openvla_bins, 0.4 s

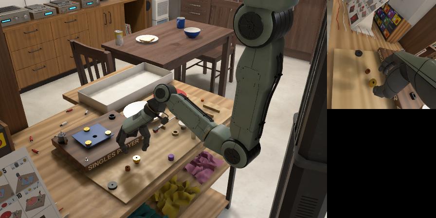R -114 155 1259, 0 86 52, -100 4 -8, 52, tips 20 20 149, 31 91 150, 8 92 150, -14 48 79. Base. Camera 869, 0 -86 -52

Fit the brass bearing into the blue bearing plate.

130 129 129 128 128 128 115 128 128 128 128 128 128 128 128 128 128 128 128 128 128 128
